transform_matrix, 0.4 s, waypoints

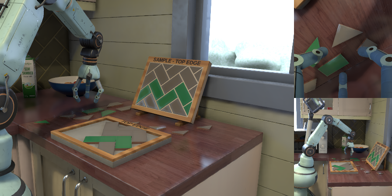R 428 211 87, -5 11 -99, -42 90 12, 66, tips 0 -41 146, 36 20 147, -35 20 147. Base. Camera -262 -785 359, 71 66 -22, 68 -73 1
matrix: -0.907 -0.419 -0.050 0.428 -0.422 0.900 0.108 0.211 -0.001 0.119 -0.993 0.087; gripper: 0.066; thumb: 0.000 -0.041 0.146; index: 0.036 0.020 0.147; middle: -0.035 0.020 0.147
base: 0.000 0.000 0.000

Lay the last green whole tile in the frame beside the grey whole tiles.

matrix: -0.907 -0.419 -0.050 0.428 -0.421 0.900 0.110 0.210 -0.001 0.121 -0.993 0.087; gripper: 0.067; thumb: 0.000 -0.042 0.147; middle: -0.035 0.021 0.147
base: 0.001 0.018 0.000
